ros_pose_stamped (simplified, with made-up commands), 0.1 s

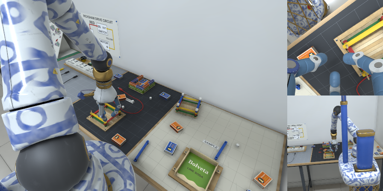R 344 233 97, -7 0 -100, 89 45 -6, 31, tips 0 -23 147, 20 12 147, -20 11 147. Base. Camera 25 -224 614, 62 50 -61, 63 -78 0
pose: {position: {x: 0.3436, y: 0.2334, z: 0.0973}, orientation: {x: -0.526, y: -0.850, z: 0.018, w: 0.030}}
gripper: {position: 0.0307}
thumb: {thumb_x: 0.0000, thumb_y: -0.0233, thumb_z: 0.1466}
index: {index_x: 0.0203, index_y: 0.0117, index_z: 0.1467}
middle: {middle_x: -0.0204, middle_y: 0.0114, middle_z: 0.1469}
base: {forward: 0.0000, left: 0.0000, turn_left: 0.000}

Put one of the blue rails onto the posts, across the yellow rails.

pose: {position: {x: 0.3418, y: 0.2075, z: 0.0971}, orientation: {x: -0.454, y: -0.891, z: 0.015, w: 0.024}}
gripper: {position: 0.0311}
thumb: {thumb_x: 0.0000, thumb_y: -0.0237, thumb_z: 0.1465}
index: {index_x: 0.0205, index_y: 0.0120, index_z: 0.1469}
middle: {middle_x: -0.0208, middle_y: 0.0120, middle_z: 0.1467}
base: {forward: -0.0001, left: 0.0000, turn_left: 0.000}
